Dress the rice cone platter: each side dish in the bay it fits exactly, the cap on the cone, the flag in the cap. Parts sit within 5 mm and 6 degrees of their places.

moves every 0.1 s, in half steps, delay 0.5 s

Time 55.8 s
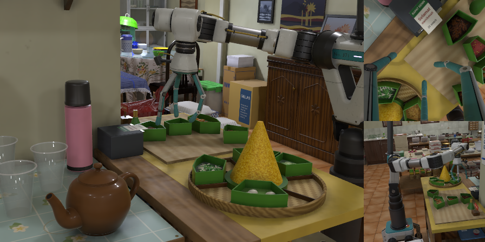C515 R500586583494600506572500570095t500410699i531518699m469518699e522520666

R474528573505510504500
R485526548
R492524529503504502500
hold
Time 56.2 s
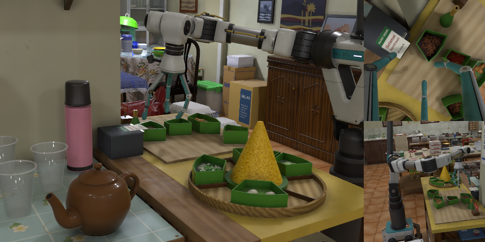C515 R491589607492599512582500557095t500410699i531518699m469518699e526522683

hold
R502500501
R503498500
hold
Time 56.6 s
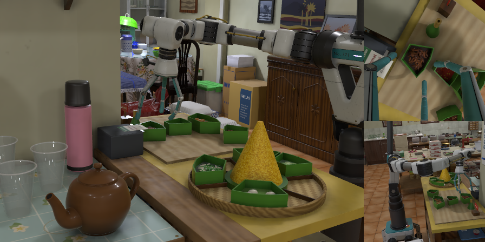C515 R486594620491599514586500552095t500410699i531518699m469518699e529524691

hold
hold
hold
hold
hold
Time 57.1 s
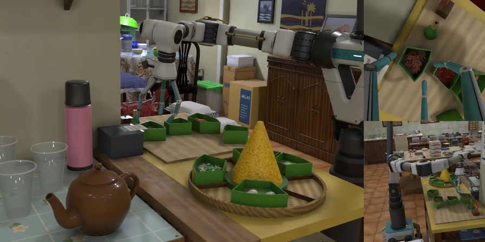C515 R485596622491598515586500551095t500410699i531518699m469518699e529525692

R503508500
R502520501
R499534504498500499500
R498540506
R498540506
R501534506
R500520503
hold
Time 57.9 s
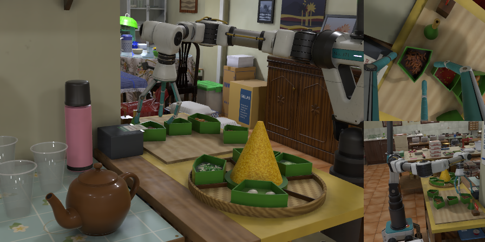C515 R485598622491598515586500551095t500410699i531518699m469518699e529526692

hold
hold
hold
Rt500510501i488493500m512493500
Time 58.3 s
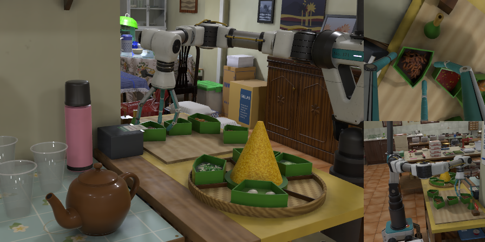C515 R484604623492599515586500551095t500410699i531518699m469518699e530528693

hold
Rt500510500
Rt500510500i495497500m505497500
Rt500512500i493496499m506496499
Rt500516501i491493499m508493499
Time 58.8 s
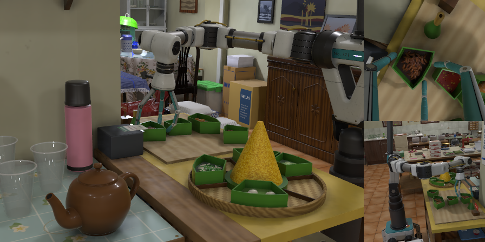C515 R484605623492599515586500551094t500410699i531518699m469518699e530529693

Rt500519501i490491497m510490497
Rt500524502i489488496m511487497
Rt500525502i489485494m511483495
Rt500525502i491482494m512480494
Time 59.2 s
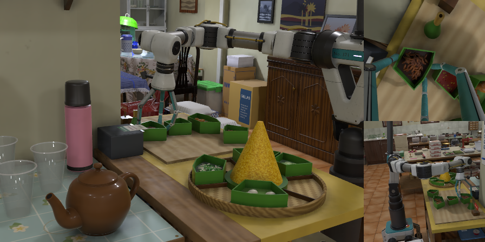C515 R484605623492599515586500551075t500420699i522514700m479514700e530529693

hold
hold
R503482500
R503464500
R504436498500498500500
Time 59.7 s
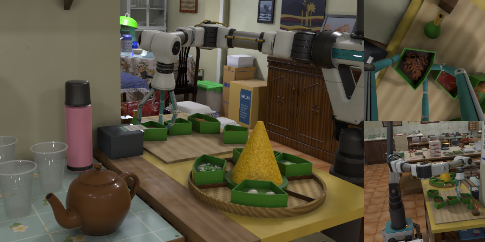C515 R484605623492599515586500551071t500423698i519514700m480515701e530529693

R507416490500494500500e501470496
R511404471502486501500
R519404447502474501500
R529414412500454500500
R539428385500434500500
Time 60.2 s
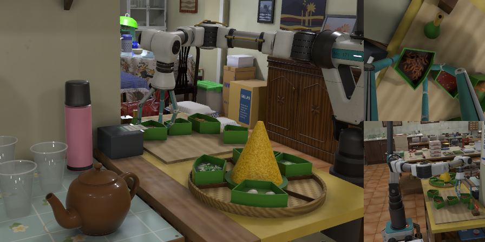C515 R484604623492599515586500551071t500422698i520514700m481514700e530528693

R546446363500412500500
R551460352500398500500
R551472352500388500500e479480413
R549478355500384500500
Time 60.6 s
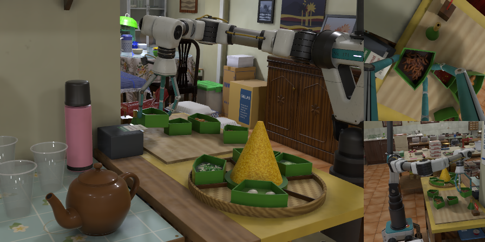C515 R485591620491599514583500556071t500422698i520514700m481514700e529523691

R547480361500382500500
R544480364500382500500
R542482370500382500500
R541484372498382499500
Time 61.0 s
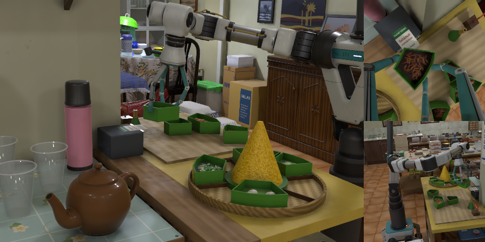C515 R491581600486599510553499585071t500422698i520514700m481514700e525519678

R540484373498382499500
R540486373498382499500
R540486371500382500500e502504405
R539488368499382502500
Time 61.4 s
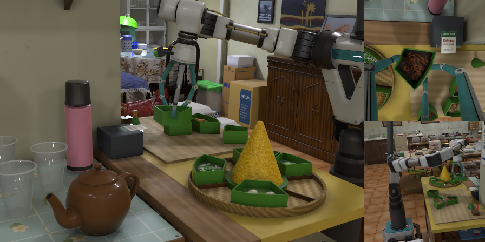C515 R498578577483599500492498600071t500422698i520514700m481514700e523516665

R540490363499382502500
R541494359499382502500
R543498353499382502500
R545504350499386502500
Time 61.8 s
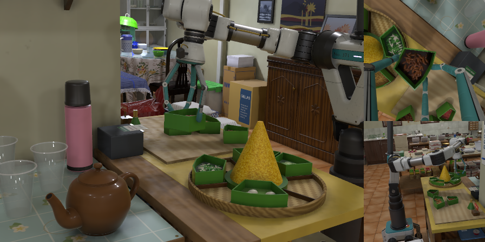C515 R504576557488599491434499575071t500422698i520514700m481514700e522517651

R544516354499396502500
R542532365499410502500
R536548385499430502500
R530562408499448502500
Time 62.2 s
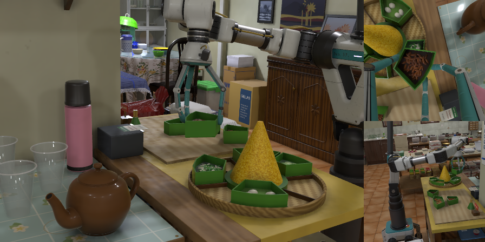C515 R510575535496599485402499521071t500422698i520514700m481514700e523518633

R521566436499466502500
R515562459499478502500
R509550477
R507536488
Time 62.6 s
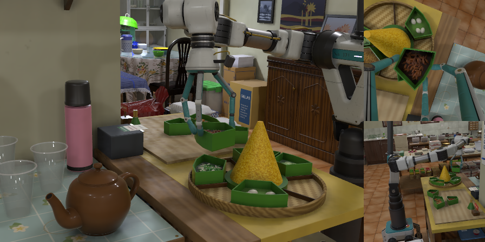C515 R517577512505599486407499463071t500422698i520514700m481514700e531520609

R505522496
hold
hold
hold
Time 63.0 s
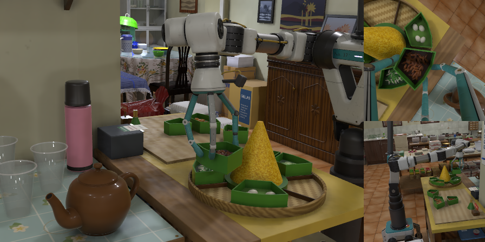C515 R521588500508599487418499442071t500422698i520514700m481514700e539526595

hold
hold
hold
hold
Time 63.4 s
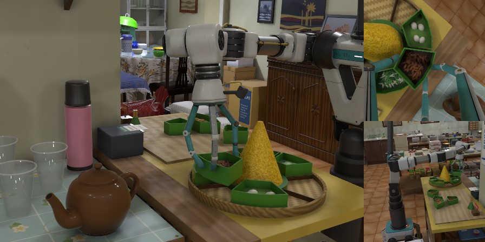C515 R521593498508599487420498440071t500422698i520514700m481514700e539529594

hold
R505504504500498500500
R506514502497498500500
R505526504
R503534502
R503536502
R503536500
R503532500
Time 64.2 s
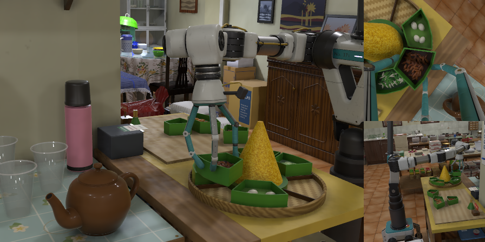C515 R521593498508599487420498440071t500422698i520514700m481514700e539529594

R503530500
R504526501
R504520501
R504514501
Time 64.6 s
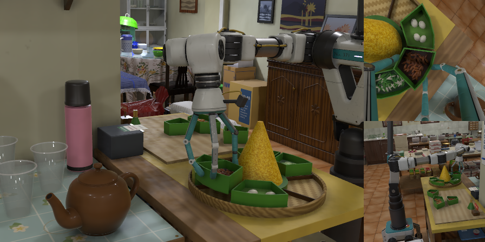C515 R522599498508599486420497440071t500422698i520514700m481514700e538532596

R503508500
hold
hold
hold
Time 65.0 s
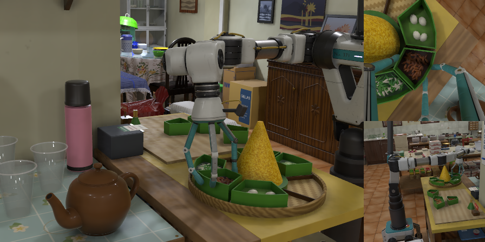C515 R522604498508599486420497440071t500422698i520514700m481514700e538534596

Rt500490500i514508500m486508500
hold
Rt500489500i514508500m486508500
R504500501t500491499i508505500m491505500
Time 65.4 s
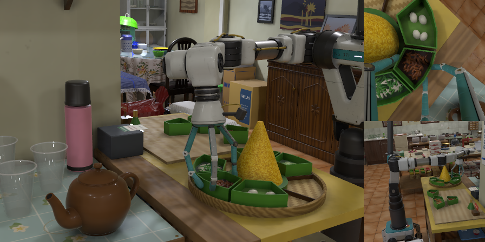C515 R521606498508599486420497440071t500422698i520513700m481514700e538535596

Rt500499501i500499500m499499500
Rt500503501i497497500m503497500
Rt500505500i496497500
Rt500506500i497498500
Rt500502500m501499500
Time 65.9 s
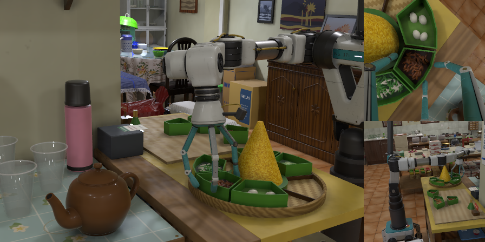C515 R522606498508599486420497440097t500412699i532520700m468521700e538536596

Rt500499500
Rm500499499
hold
hold
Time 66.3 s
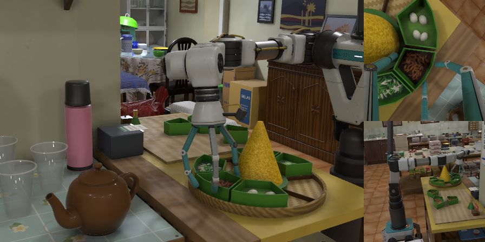C515 R522606498508599486420498440094t500414700i532519700m468520700e538536596

R502482501
R502466501
R503444510
R502430524
R502430551502500501500i500499500
R500438582
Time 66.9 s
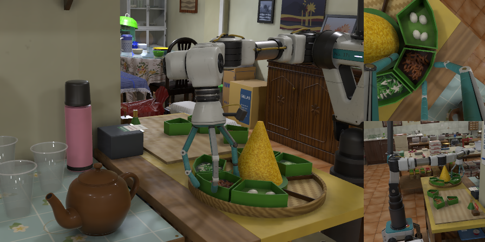C515 R522606498508599486420497440091t500415699i531518700m469518699e538536596

R500454616504502501500
R498466642504504501500
R497480661504504501500
R498490669506504502500e452494658
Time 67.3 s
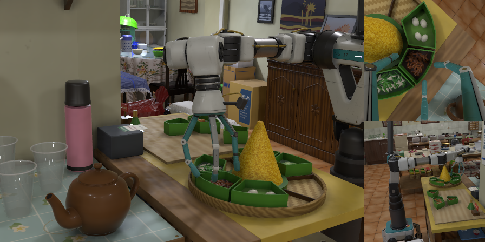C515 R522598500507599485420497440091t500415699i531518700m469518699e537532597

R499496672506504502500e463496656
R499498672507504500500e475498657
R499500672507504500500e485500653
R499500672507504500500
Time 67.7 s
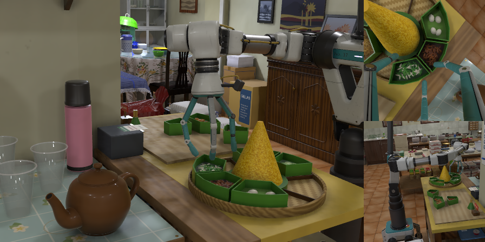C515 R521591518506599487419497441091t500415699i531518700m469518699e528528613

R499500672509504501500
R499498672509504501500
R500498670509504501500
R498498669509504501500
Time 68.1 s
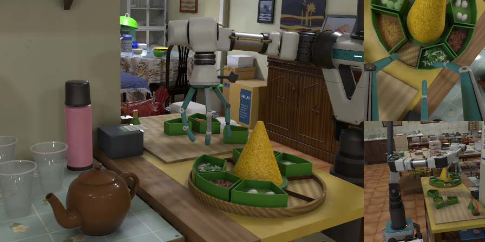C515 R520590545504599489418497442091t500415699i531518700m469518699e521527639

R500498670509506501500
R497498671
R499500672507504500500
R498500669506504502500
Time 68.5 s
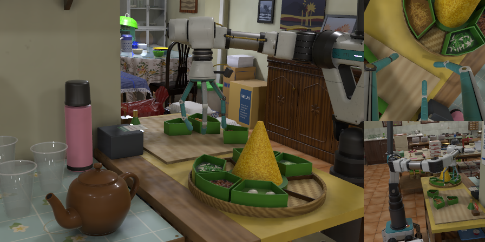C515 R519591572503600492417498444091t500415699i531518700m469518699e521527664

R499500665508504503500
R499502658
R501504642507502500500
R500508626506502499500
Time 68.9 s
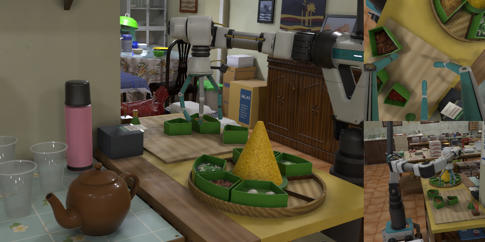C515 R518591600501600495416499446091t500415699i531518700m469518699e527529688

R500512602
R501514580504502501500
R502516556
R502516534
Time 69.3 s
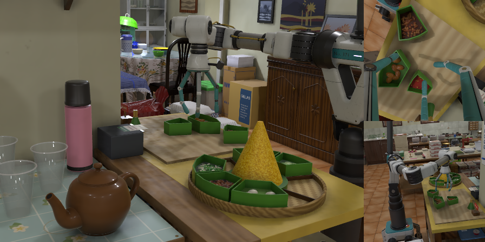C515 R517591626500600497415499448091t500415699i531518700m469518699e540531710

R501512518
hold
hold
hold
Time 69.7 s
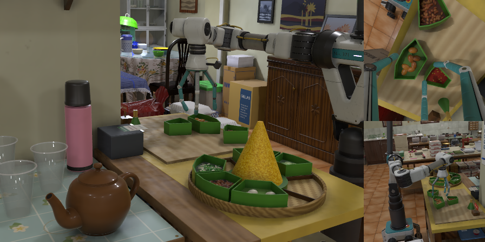C515 R516593642500600500414500449091t500415699i531518700m469518699e551533722

hold
hold
hold
R501496496
